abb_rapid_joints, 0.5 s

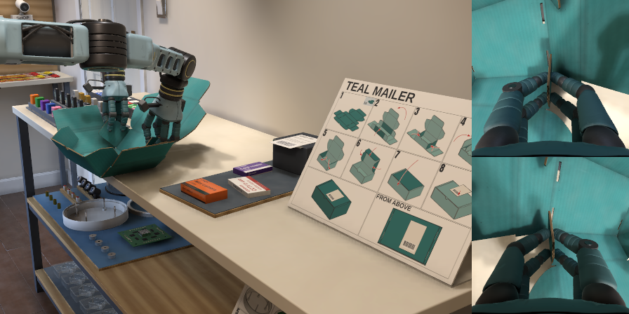R joints 85 6 -103 49 -66 76 110, 540 1 884, -19 24 -95, -29 91 29, 0, tips 19 -7 132, 19 9 132, -19 10 132, -19 -7 131. L joints 63 49 -68 84 -93 89 121, 504 246 884, -11 -21 -97, -1 98 -21, 0, tips 19 6 131, 19 -7 130, -19 -8 130, -19 5 130. Torso joints 702. Base. Camera 19 -1390 1275, 46 85 -28, 88 -48 -1
T_ROB_R: MoveAbsJ [85.5,5.6,-103.1,48.9,-66.1,75.9,110.4], vmax, fine, tool0;
T_ROB_R: g_MoveTo 0.0;
T_ROB_R: Set_thumb [18.6,-7.0,132.0];
T_ROB_R: Set_index [18.6,9.2,131.7];
T_ROB_R: Set_middle [-18.6,10.2,131.6];
T_ROB_R: Set_ring [-18.6,-6.7,131.3];
T_ROB_L: MoveAbsJ [63.5,49.3,-68.0,83.9,-93.4,88.6,121.0], vmax, fine, tool0;
T_ROB_L: g_MoveTo 0.0;
T_ROB_L: Set_thumb [18.7,5.6,130.6];
T_ROB_L: Set_index [18.6,-7.5,130.4];
T_ROB_L: Set_middle [-18.6,-8.1,130.5];
T_ROB_L: Set_ring [-18.6,5.3,129.7];
Set_torso [701.9];
Set_base [0.0,0.0,0.0];

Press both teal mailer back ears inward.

T_ROB_R: MoveAbsJ [97.5,17.0,-117.1,92.0,-96.8,50.2,155.7], vmax, fine, tool0;
T_ROB_R: Set_thumb [18.6,10.5,123.0];
T_ROB_R: Set_index [18.6,-13.8,118.6];
T_ROB_R: Set_middle [-18.6,-14.2,118.4];
T_ROB_R: Set_ring [-18.6,12.8,119.1];
T_ROB_L: MoveAbsJ [56.1,63.7,-70.6,115.7,-118.7,71.0,143.6], vmax, fine, tool0;
T_ROB_L: Set_thumb [18.6,-8.4,123.5];
T_ROB_L: Set_index [18.6,13.9,118.0];
T_ROB_L: Set_middle [-18.6,13.1,119.1];
T_ROB_L: Set_ring [-18.6,-11.9,120.5];
